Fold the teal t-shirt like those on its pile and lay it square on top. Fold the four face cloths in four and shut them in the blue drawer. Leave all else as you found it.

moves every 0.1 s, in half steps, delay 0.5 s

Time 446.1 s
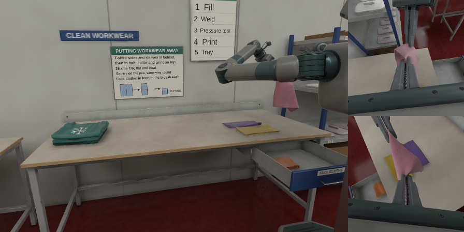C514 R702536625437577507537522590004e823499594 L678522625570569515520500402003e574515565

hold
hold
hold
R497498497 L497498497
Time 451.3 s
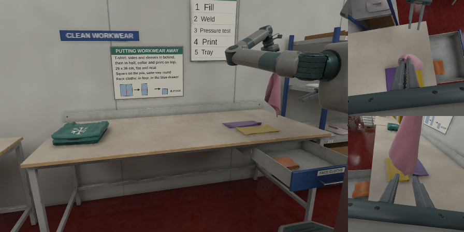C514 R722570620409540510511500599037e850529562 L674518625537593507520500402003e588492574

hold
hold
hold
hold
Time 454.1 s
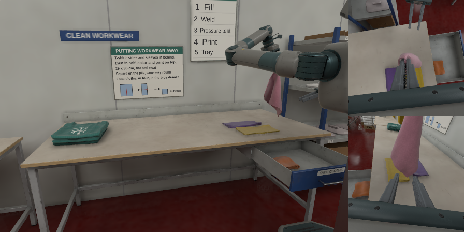C514 R722570620409540510511500599037e850529562 L674518625537593507520500402003e588492574

hold
hold
hold
hold
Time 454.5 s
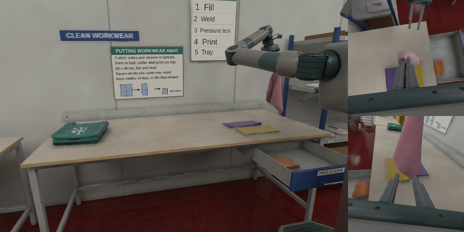C514 R722570620409540510511500599037e850529562 L674518625537593507520500402003e588492574

hold
hold
hold
hold
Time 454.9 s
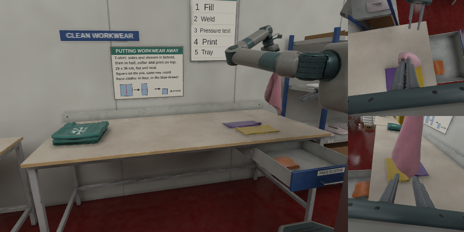C514 R722570620409540510511500599037e850529562 L674518625537593507520500402003e588492574

hold
hold
hold
hold
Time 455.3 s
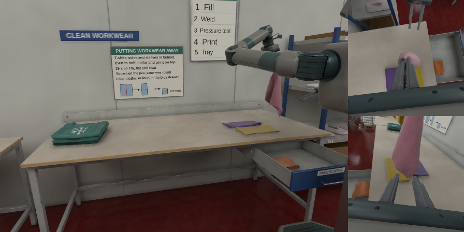C514 R722570620409540510511500599037e850529562 L674518625537593507520500402003e588492574

hold
hold
hold
hold
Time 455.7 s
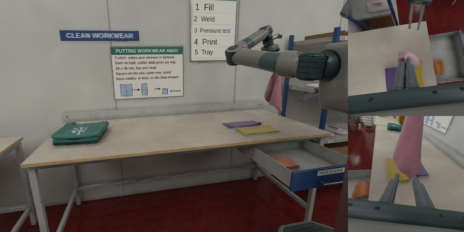C514 R722570620409540510511500599037e850529562 L674518625537593507520500402003e588492574

hold
hold
hold
hold
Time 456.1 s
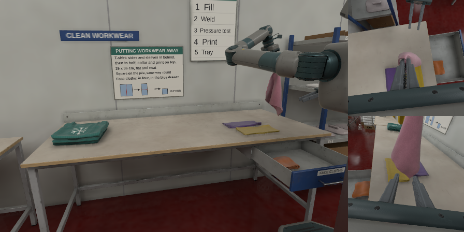C514 R722570620409540510511500599037e850529562 L674518625537593507520500402003e588492574

hold
hold
hold
hold
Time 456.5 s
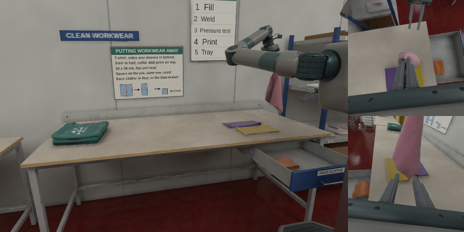C514 R722570620409540510511500599037e850529562 L674518625537593507520500402003e588492574

hold
hold
hold
hold
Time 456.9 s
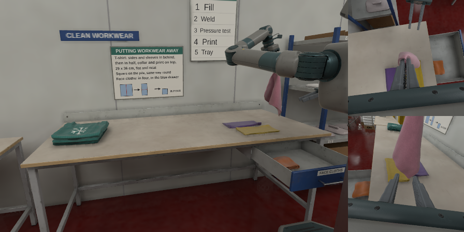C514 R722570620409540510511500599037e850529562 L674518625537593507520500402003e588492574

hold
hold
hold
hold
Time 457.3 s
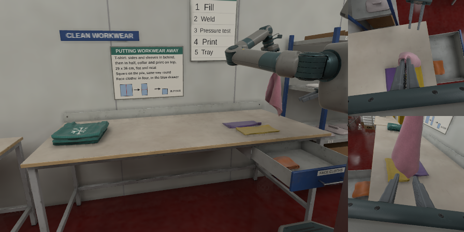C514 R722570620409540510511500599037e850529562 L674518625537593507520500402003e588492574

hold
hold
hold
hold
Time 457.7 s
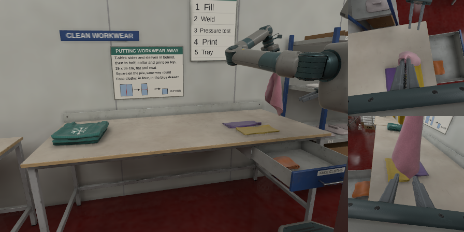C514 R722570620409540510511500599037e850529562 L674518625537593507520500402003e588492574

hold
hold
hold
hold
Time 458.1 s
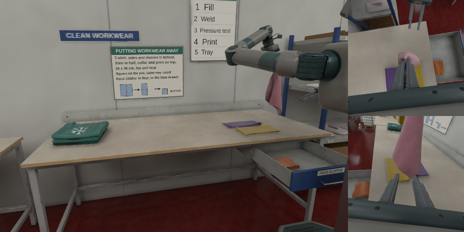C514 R722570620409540510511500599037e850529562 L674518625537593507520500402003e588492574

hold
hold
hold
hold
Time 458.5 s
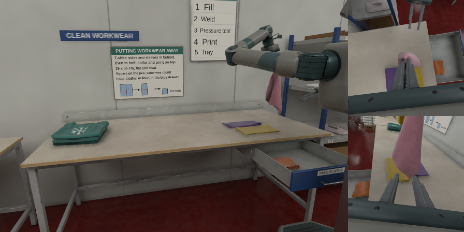C514 R722570620409540510511500599037e850529562 L674518625537593507520500402003e588492574

hold
hold
hold
hold
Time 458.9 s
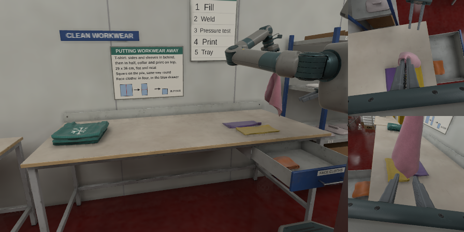C514 R722570620409540510511500599037e850529562 L674518625537593507520500402003e588492574

hold
hold
hold
hold
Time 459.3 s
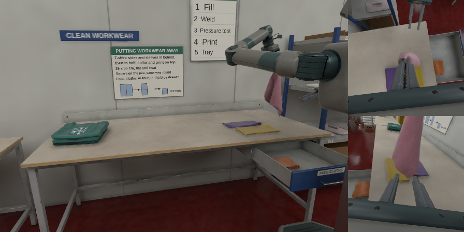C514 R722570620409540510511500599037e850529562 L674518625537593507520500402003e588492574

hold
hold
hold
hold
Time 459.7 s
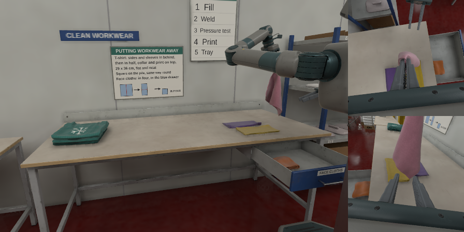C514 R722570620409540510511500599037e850529562 L674518625537593507520500402003e588492574

hold
hold
hold
hold
